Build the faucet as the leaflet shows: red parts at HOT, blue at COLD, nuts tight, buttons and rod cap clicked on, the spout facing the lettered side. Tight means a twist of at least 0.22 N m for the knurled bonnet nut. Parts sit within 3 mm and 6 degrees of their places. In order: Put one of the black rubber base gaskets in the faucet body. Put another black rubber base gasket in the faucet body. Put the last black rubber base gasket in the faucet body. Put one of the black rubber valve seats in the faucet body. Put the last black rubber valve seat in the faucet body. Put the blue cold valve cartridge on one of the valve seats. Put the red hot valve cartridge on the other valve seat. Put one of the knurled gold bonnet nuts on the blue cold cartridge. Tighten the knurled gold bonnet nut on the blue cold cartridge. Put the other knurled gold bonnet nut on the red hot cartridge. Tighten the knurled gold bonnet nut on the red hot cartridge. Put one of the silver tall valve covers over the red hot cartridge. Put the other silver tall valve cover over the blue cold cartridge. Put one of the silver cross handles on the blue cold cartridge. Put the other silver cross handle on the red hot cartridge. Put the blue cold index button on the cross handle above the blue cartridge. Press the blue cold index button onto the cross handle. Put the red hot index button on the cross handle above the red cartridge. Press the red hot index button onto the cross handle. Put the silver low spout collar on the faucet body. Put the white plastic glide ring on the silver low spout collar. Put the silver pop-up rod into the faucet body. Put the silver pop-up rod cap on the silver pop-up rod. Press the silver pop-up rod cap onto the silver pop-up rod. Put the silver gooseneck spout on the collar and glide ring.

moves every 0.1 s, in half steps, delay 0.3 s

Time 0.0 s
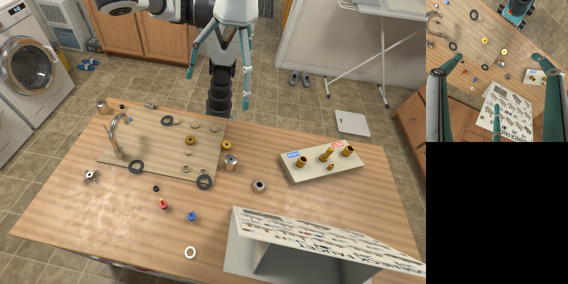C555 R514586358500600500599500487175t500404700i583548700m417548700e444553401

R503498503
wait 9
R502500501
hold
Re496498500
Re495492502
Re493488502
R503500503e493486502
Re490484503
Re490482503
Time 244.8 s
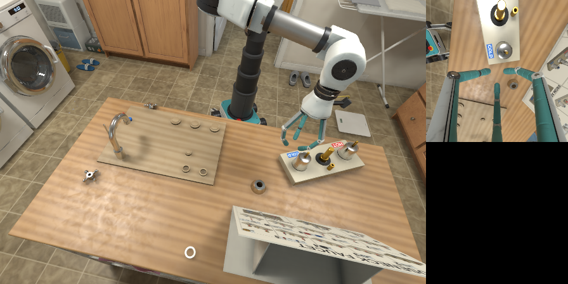C555 R573641353496600495463494407035t500477700i520512700m479512699e503556414

R362516558491458507500e364504570
R364514557492456510500
R364514559491456512500
R367514562493458512500
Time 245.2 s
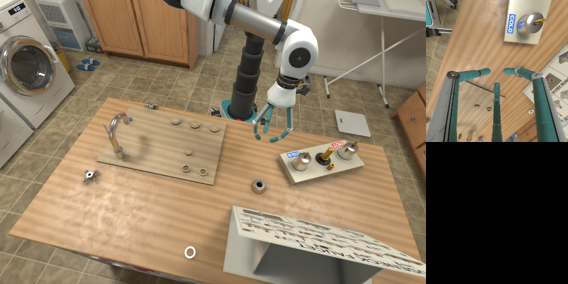C555 R550643361495599488486487402036t500476700i521512699m479512699e480555422

R368516565491458512500
R368516569493458512500
R370516572491458514500
R371514575491458514500
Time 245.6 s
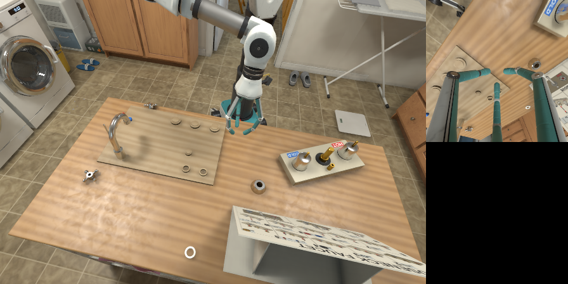C555 R528646369493598481511482402036t500475700i521512699m479512699e459556435

R374514578491458514500
R374514582491458514500
R377514586492458514500
R378514588492458514500
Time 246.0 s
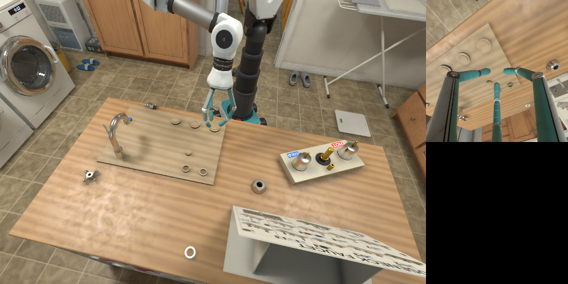C555 R506649380492596474535478409036t500475700i521512699m479512699e442560454

R381514592492460514500
R381514593492460516500
R382514594489460517500e477492682
R383514592491460518500e489486678
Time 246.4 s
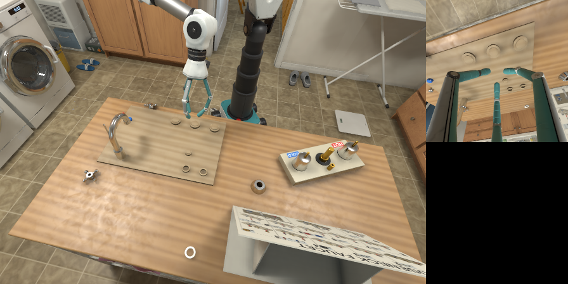C555 R486651392492594468557478421036t500475700i521512699m479512699e430561479

R383514592491460518500e504482673
R383516592491460518500e514466664
R381516592491460518500e524456650
R386520589492462516500e529454631
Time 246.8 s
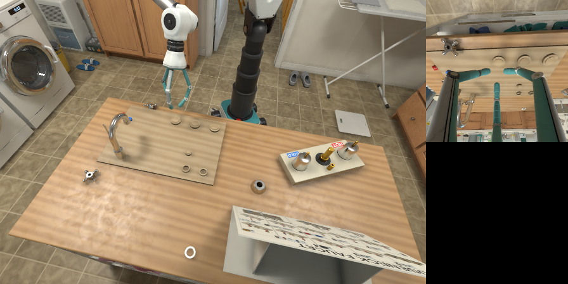C555 R467654407492592461575480437036t500475700i521512699m479512699e425560508

R396528582492466514500e528454601
R423538560494474510500e520478559
R456546537495484507500
R483538515499492504500
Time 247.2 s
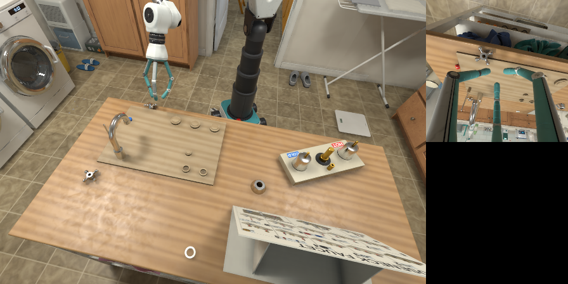C555 R448656421493589455588485456036t500476700i521512699m479512699e428554533

hold
R502506501499498502500
hold
hold
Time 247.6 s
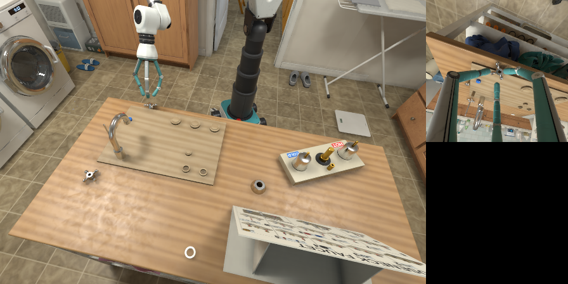C555 R438663429494587452594488467036t500476700i521512699m479512699e431552541

hold
hold
hold
R503498497
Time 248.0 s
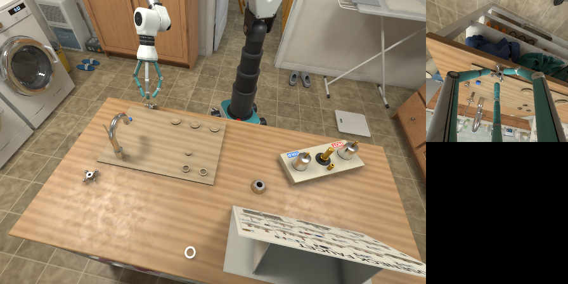C555 R438664429494587451594489468036t500476700i521512699m479512699e431553542

R502500494
hold
hold
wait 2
R502516488501502498500t500501500i498499500m501499500
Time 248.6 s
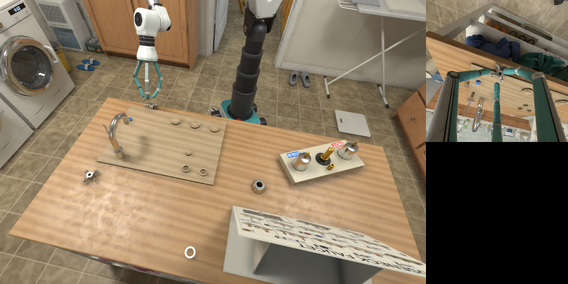C555 R438664428494587451594489468036t500476700i521512699m479512699e431553541

R501534475501504498500t500506498i493495498m507496498
R501544468t500501500i499499500m501499500
R500540472
R500526483t500498501
hold
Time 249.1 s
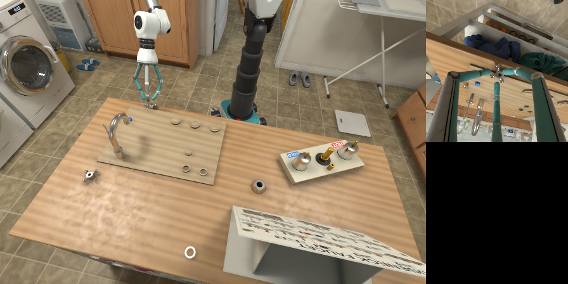C555 R438667426494587452593488467028t500479699i517510699m483510698e430555539

hold
hold
hold
Rt500505500i496498500m504498500
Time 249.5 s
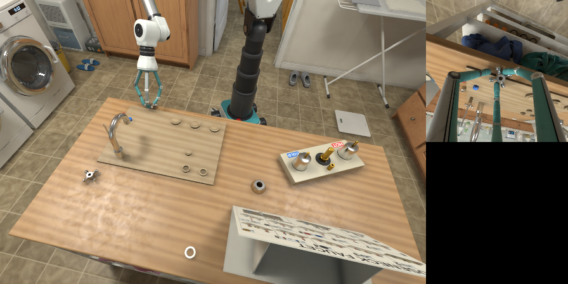C555 R437672423494587452593488466032t500477699i520511699m480511699e428559535

hold
Rt500505500i496498500
Rt500505500i500501500m504498500
Rt500505500i501501500m504498500
Rt500505500
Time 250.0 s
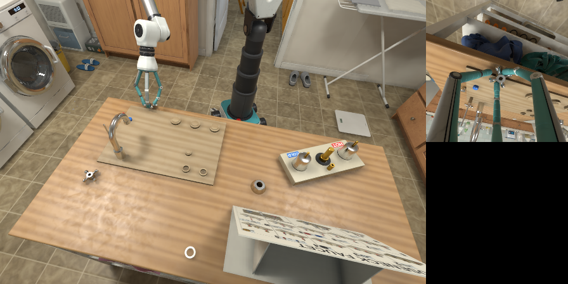C555 R437672423494587452593488466026t500481699i518510700m483509699e428559534

Rt500505500m499501500
Rt500505500
Rt500505500
Rt500505500
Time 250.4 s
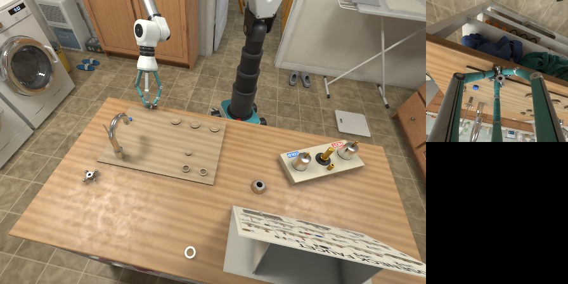C555 R437672423494587452593488466021t500487699i519510700m486508700e428559534

Rt500505500
Rt500502499i496498499m503498499
Rt500504498i491494497m508495498
R504494500t500502498i492495497m507496498
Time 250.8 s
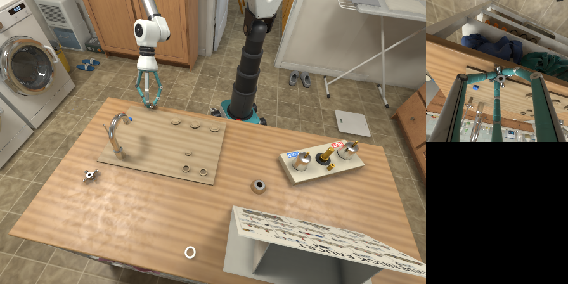C555 R437672423494587452593488466018t500493700i519511700m484509700e428559534

R504488500t500504499i492496498m507497498
R504480500t500505498i491497497m508497497
R502470501t500506498i489496497m509496497e501484503
R502458501e502474507
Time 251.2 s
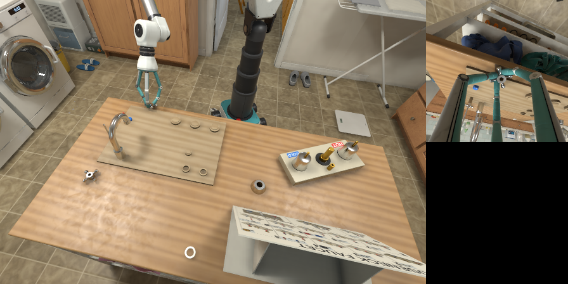C555 R437672423494587452593488466014t500495699i517509699m486507699e428559534

R502458501t500506498i489494497m510495497e502474507
Rt500507497i488493496m511494496
R504484500t500508497i486493495m513494495
Ri485493495
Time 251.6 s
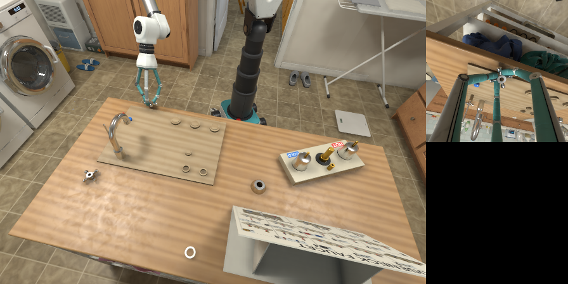C555 R437668423494587452593488466013t500496698i517509699m486507699e429557535

Rm513493495
R502496501
R502492501
R502474501
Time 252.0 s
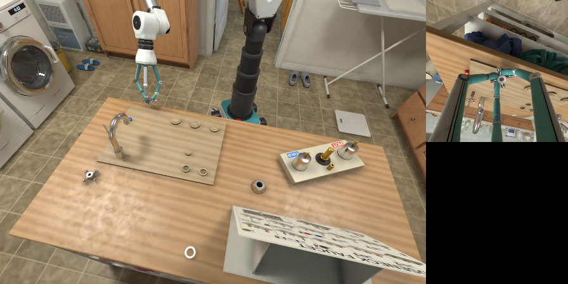C555 R437665423494587452593488466012t500496698i516509699m487507699e429555536

R502450501
R502418501e508442514
R504394500e513430518
R503380499e517422517
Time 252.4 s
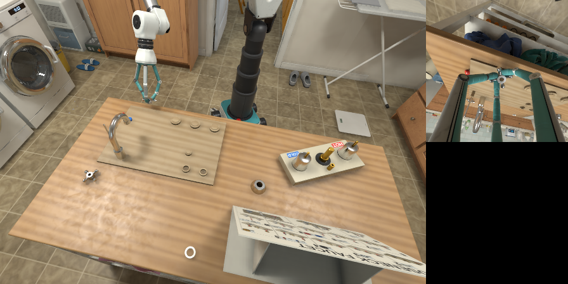C555 R437664423494587452593488466012t500496698i516509699m487507699e429554536

R504380500i486492495m514494495e520420516
R504398500e518432513
R504422500e515448512
R503452499
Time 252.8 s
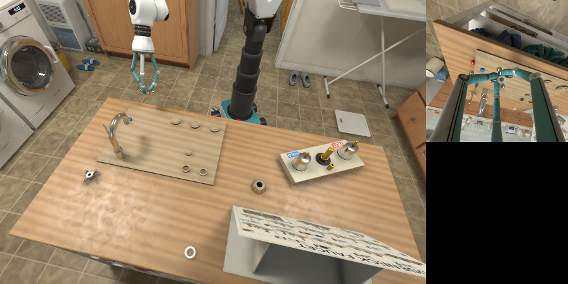C555 R437649423494587452593488466012t500496698i516509699m487507699e431544540

hold
hold
hold
hold
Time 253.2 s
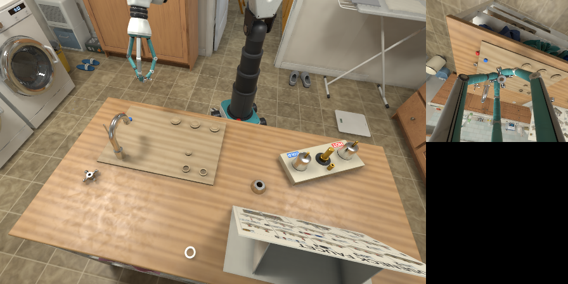C555 R437635423494587452593488466012t500496698i517509699m487507699e434535542

B502497504
B506487515
B513473530
Ri485494495 B519460544
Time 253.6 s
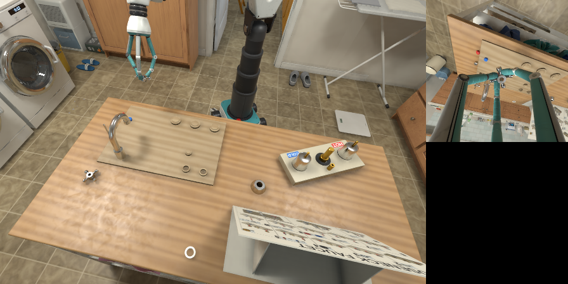C555 R437635423494587452593488466012t500496698i517509699m487507699e434534542

B523451553
B525448557
B524452554
B520461546
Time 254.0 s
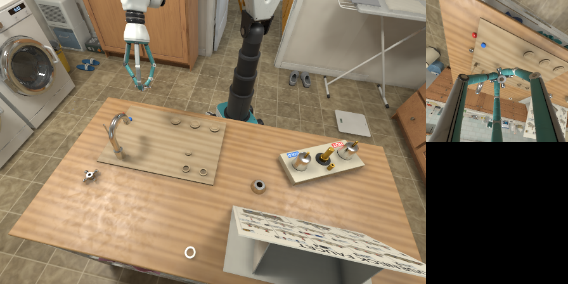C555 R440634402498587451596488475012t500496698i516509699m487507699e426534524

B514473533
B508487517
hold
hold
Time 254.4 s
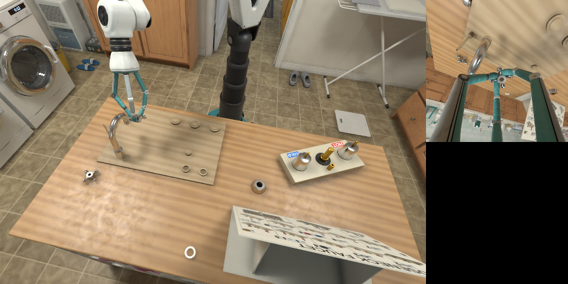C555 R442636368506588452599487489012t500496698i516509699m487507699e413534487

hold
Rt500506498i485492495
R496506494501500498500
hold
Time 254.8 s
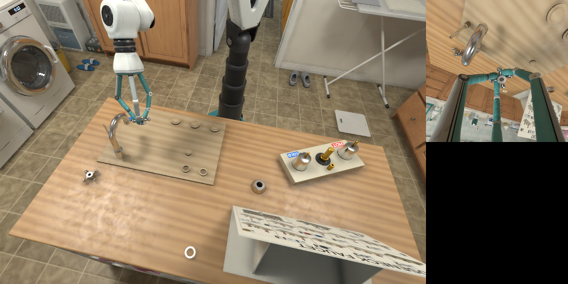C555 R446634367506587451599488491012t500496698i516509699m487507699e412534482

R496502499
hold
hold
hold
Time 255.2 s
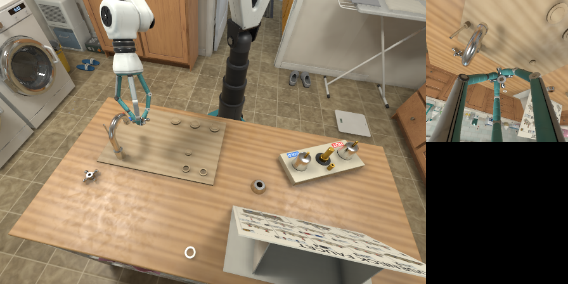C555 R445635366506587452599488491012t500496698i516509699m487507699e412534481

R524490494503502499500
R551484485504504500500
R588486472510506497500
R619492462512508496500e494528388
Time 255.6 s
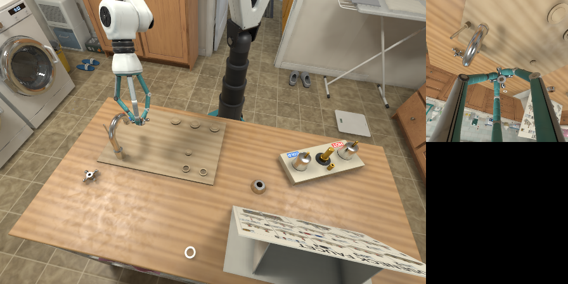C555 R445635366506587452599488490012t500496698i516509699m487507699e412534481

R639498457515508495500e496544366
R648500454515510495500e504552350
R649500452515510495500i485494495e513558344
R651500453515510495500
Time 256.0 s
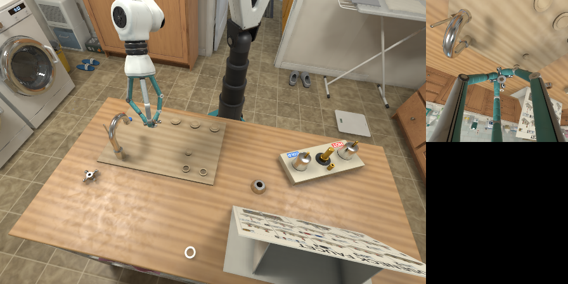C555 R458633362506590456598487486012t500496698i516509699m487507699e411535471

R650500455514510497500
R652500460514510497500
R653500464514510497500
R653500469515510495500
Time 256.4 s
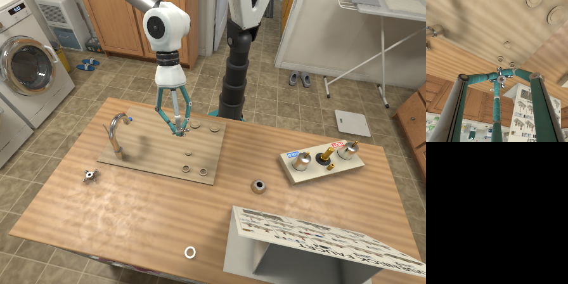C555 R482634355507593463597485480012t500496698i516509699m487507699e412544447

R653500475517510496500
R653500480517510496500
R655500487516510498500
R656500491514510497500
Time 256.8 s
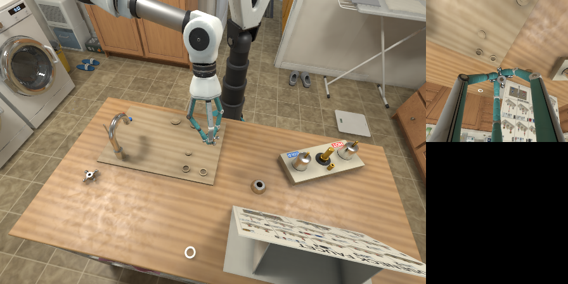C555 R506635349507595471595485473012t500496698i516509699m487507699e422555421

R655500497514510497500e619542402
R654500501515510495500e621532414
R655498504515510495500e626528422
R654500506515510495500e632528431
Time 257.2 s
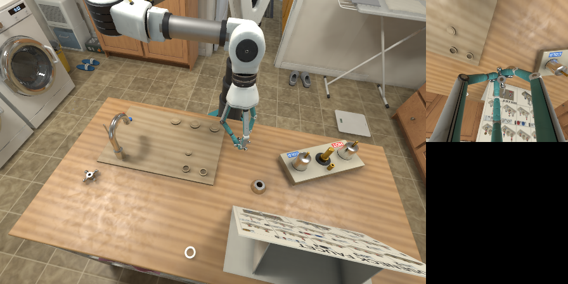C555 R531636346507598480593487466012t500496698i516509699m487507699e440565400

R654500508514508497500i485493494m515494494e633524439
R654500508514508497500e638520448
R649500508514508497500e639516457
R642502510514508497500e633516467
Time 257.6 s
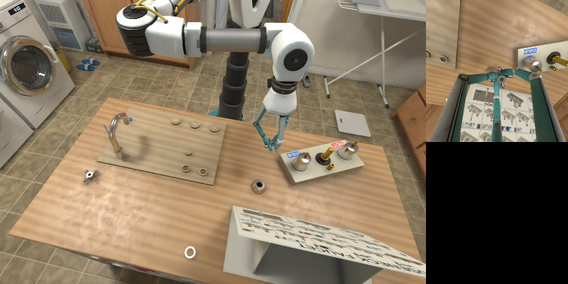C555 R556636346508599488591488460012t500496698i516509699m487507699e460570386

R610510508511508498500e600514480
R576520508
R539520504
R516514504501502498500
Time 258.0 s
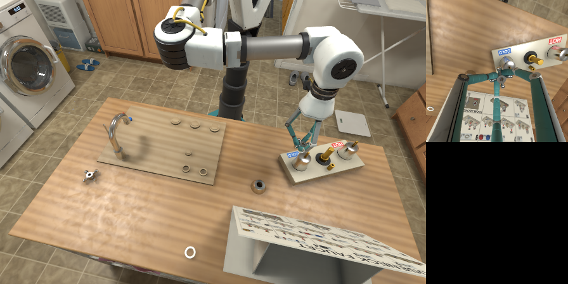C555 R579637347509600496589490455012t500496698i516509699m487507699e483573378

hold
hold
hold
R501498503
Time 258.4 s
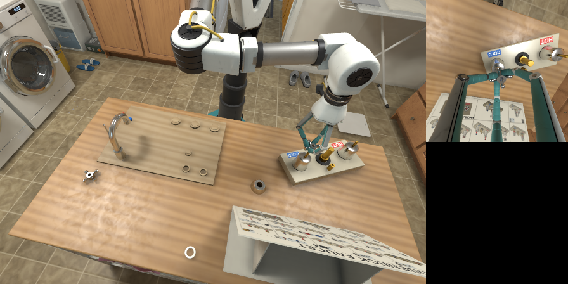C555 R587640348509600498588491453012t500496698i516509699m487507699e492575377

hold
Ri486492495
R501498503
hold
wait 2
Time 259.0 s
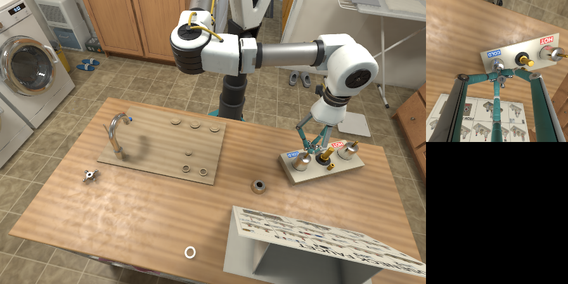C555 R587641348509600498588491453012t500496698i516509699m487507699e492575377

hold
R498496506
hold
hold
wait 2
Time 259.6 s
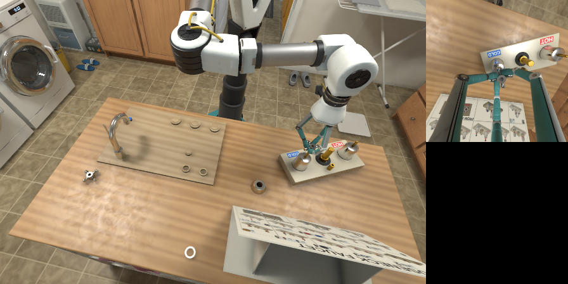C555 R586641348509600498588491453012t500496699i516508699m487507698e492575377

R501506503503502503500
R501512503504502506500i485494495
R503514503
R502508501501502503500
R501502503
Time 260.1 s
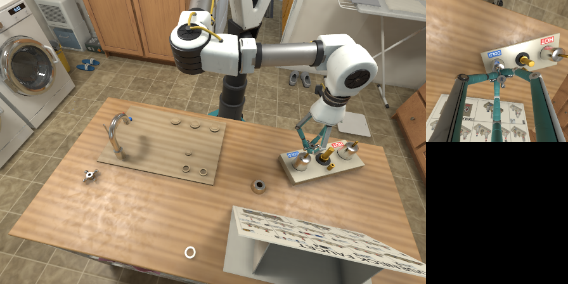C555 R586641348509600499588492452012t500496699i516508699m487507698e492575377

hold
hold
R501498503
hold
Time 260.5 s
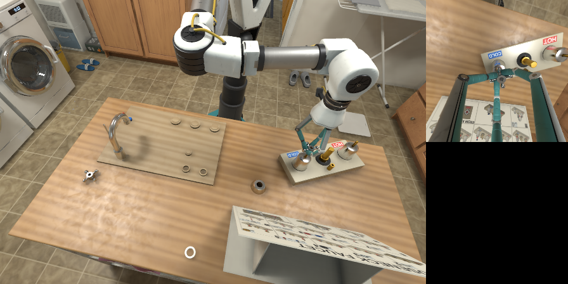C555 R586643348507600500587494451012t500496698i516509699m487507698e494576377

hold
R503498503
R506500502
R506504502
R503510503
R501518503
R499526504
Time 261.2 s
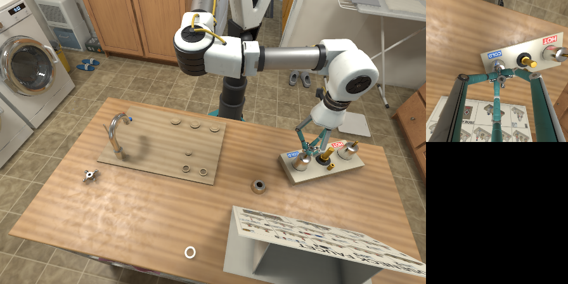C555 R587643348507600500587494451012t500496698i516509699m487507698e494576377

R500534504
R501534503
R501524503
R501512503
